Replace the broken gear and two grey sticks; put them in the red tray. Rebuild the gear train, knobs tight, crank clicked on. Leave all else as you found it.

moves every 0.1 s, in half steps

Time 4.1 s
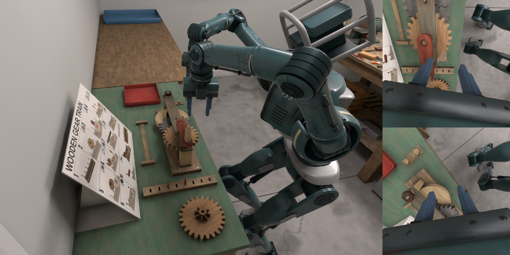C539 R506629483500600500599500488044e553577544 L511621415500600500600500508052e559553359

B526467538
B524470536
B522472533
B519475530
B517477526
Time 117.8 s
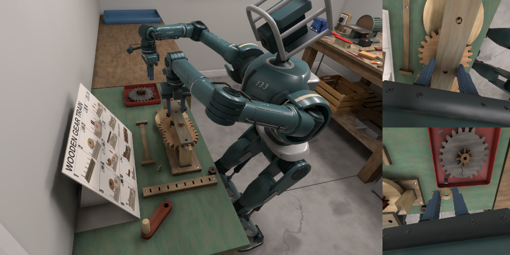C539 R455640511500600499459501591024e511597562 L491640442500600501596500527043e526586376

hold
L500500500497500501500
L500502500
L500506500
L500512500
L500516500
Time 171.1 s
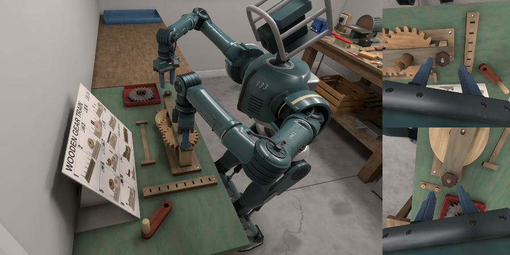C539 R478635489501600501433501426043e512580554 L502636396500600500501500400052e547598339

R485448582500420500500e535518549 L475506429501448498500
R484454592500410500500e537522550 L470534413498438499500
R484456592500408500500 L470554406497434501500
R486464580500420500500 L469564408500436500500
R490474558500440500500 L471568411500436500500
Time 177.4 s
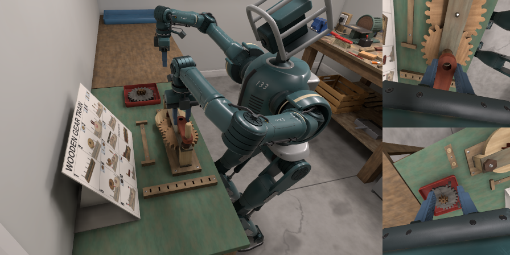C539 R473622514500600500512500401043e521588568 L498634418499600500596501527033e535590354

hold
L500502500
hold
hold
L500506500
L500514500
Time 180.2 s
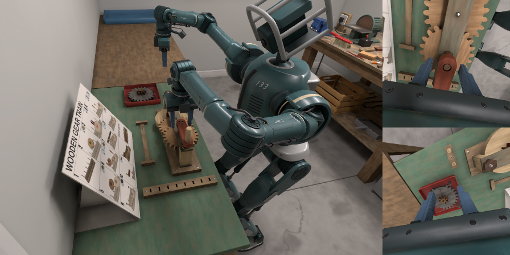C539 R473622514500600500512500401043e521588568 L498637418500600500596500527052e535592354

L501476496
L502456488
L510450467
L519456441
L527468414e555494441
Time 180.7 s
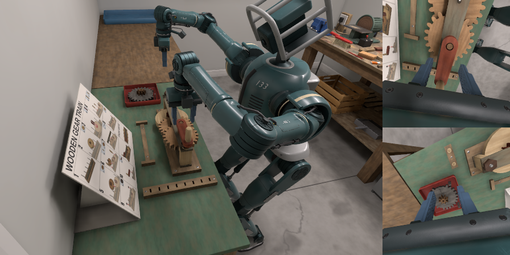C539 R473622514500600500512500401043e521588568 L501627409499600500596501527052e540588350

L534478395e570502430
L536484388e576512430
L536484388e578516437
L536484390e582510445
L534486395499502497500e582500455
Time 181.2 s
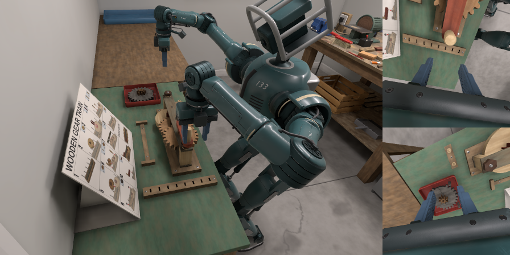C539 R473622514500600500512500401043e521588568 L510622381499600501596501527052e560591333

L527488418
L519492443
L508496471
hold
hold
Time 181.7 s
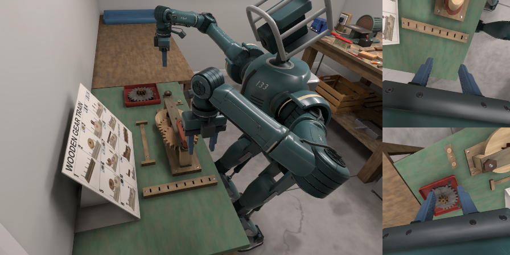C539 R473622514500600500512500401043e521588568 L514621371500600500597500526052e570592328

hold
hold
hold
hold
hold
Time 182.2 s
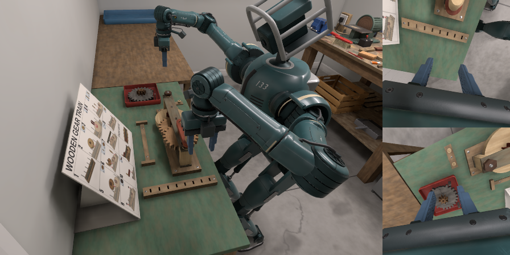C539 R473622514500600500512500401043e521588568 L514621371500600500597500526052e570592328

hold
hold
hold
hold
hold
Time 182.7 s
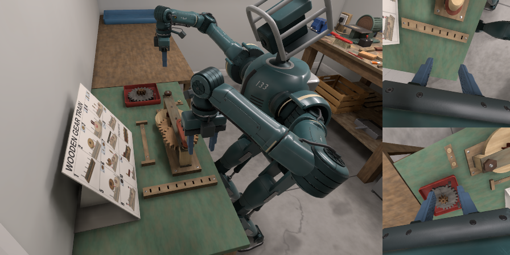C539 R473622514500600500512500401043e521588568 L514621371500600500597500526052e570592328

done
